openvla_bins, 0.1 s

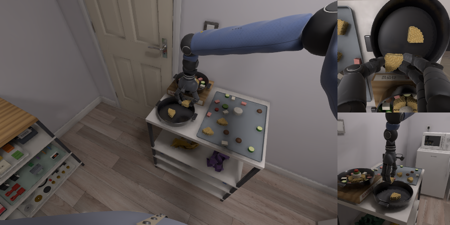R 108 -66 924, 1 67 75, -86 -38 35, 38, tips 0 -32 177, 15 32 178, -15 23 178. Camera 740, 0 -67 -75

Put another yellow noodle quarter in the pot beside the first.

112 127 132 128 126 125 39 128 128 128 128 128 128 128 128 128
